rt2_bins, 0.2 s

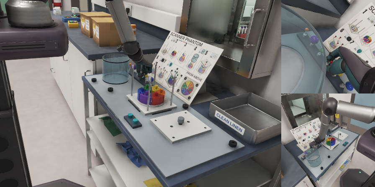R 582 282 817, 5 3 -100, 88 47 6, 3, tips 15 37 125, 24 55 125, 6 55 125, -10 40 63, -21 39 57. Base. Camera 48 -814 1317, 39 81 -44, 91 -41 6

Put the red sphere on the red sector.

0 129 128 136 128 128 128 255 128 128 128 128 128 128 128 128 128 128 128 126 128 129 127 128 128 128
